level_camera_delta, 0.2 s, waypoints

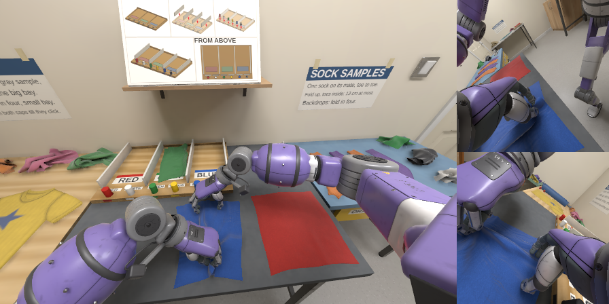R -70 472 317, -2 100 -1, -99 -2 -10, 58, tips 15 10 125, 24 83 126, 6 84 125, -10 40 67. L -60 478 160, 0 100 0, -100 0 -5, 0, tips 19 -50 122, 24 -65 125, 5 -51 125, -10 -43 56. Base. Head -28 36. Camera 495, 0 59 81, 100 0 0

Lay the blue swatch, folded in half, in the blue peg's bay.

R500505500500501500499t500500500i500500500m500500500r500500499 L500500500500500500501t498490495i499504499m500508496r500500500 B501500500 E503497
